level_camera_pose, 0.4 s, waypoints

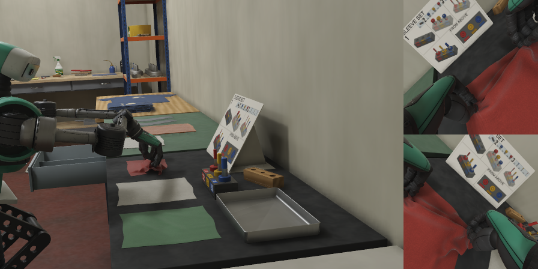R -218 484 1954, 2 100 1, 95 -2 30, 0, tips 20 55 117, 22 67 126, 5 43 121, -13 51 122, -28 54 109. L -250 510 2142, 2 100 0, -100 2 -6, 0, tips 16 -33 124, 21 -47 124, 5 -46 125, -12 -47 122, -28 -49 109. Base. Camera 526, -1 19 98, 100 5 0
R445621738502600501595498530000t500500500i500500500m500500500r500500500l500500500 L437627785502600500400502494000t500500500i500500500m500500500r500500500l500500500 B500500500

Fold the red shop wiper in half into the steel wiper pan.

R446621739502600500595498530000t500518489i498476491m500497498l500501500 L437624785502600500400502494000t504461480i497521489m500510494
